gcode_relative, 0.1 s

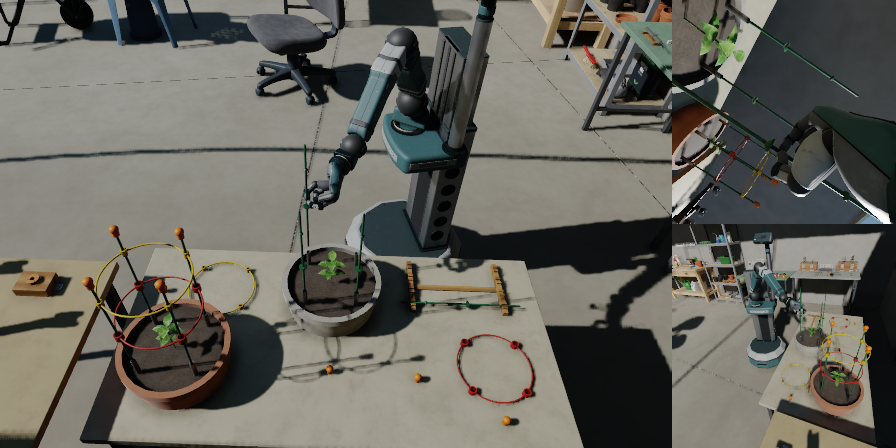R 543 514 1005, 96 20 -20, -20 98 1, 0, tips 18 37 106, 19 52 108, 7 45 63. Base. Camera 664 1487 1911, -15 -69 -71, -98 20 2

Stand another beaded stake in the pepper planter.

G91 G1 X0.0 Y0.2 Z-2.5
